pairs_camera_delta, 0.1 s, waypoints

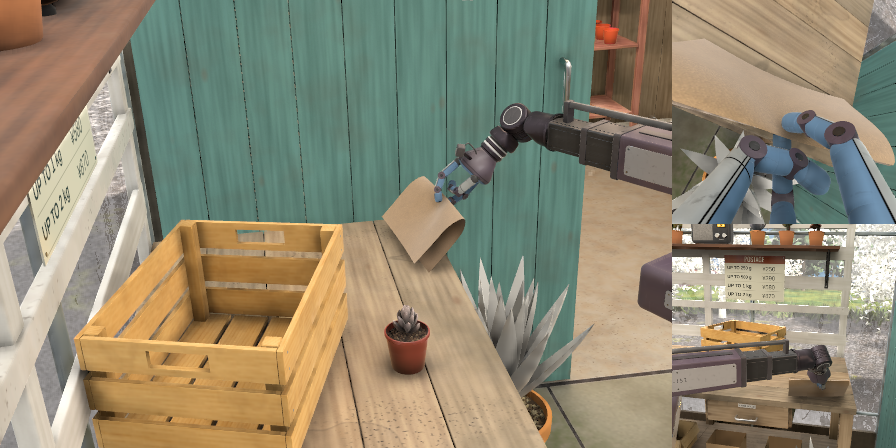R 248 -55 1861, -67 70 24, -10 -41 91, 14, tips 0 28 100, 9 1 145, -7 2 145. Camera 844, -6 -91 -41

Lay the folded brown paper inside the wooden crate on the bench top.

position x=-3 y=-43 z=-20 rotation rx=+0.5 ry=+0.5 rz=-1.2 grip=-14 thumb thumb_x=+0 thumb_y=+0 thumb_z=+2 index index_x=-8 index_y=-1 index_z=-3 middle middle_x=+6 middle_y=-1 middle_z=-3
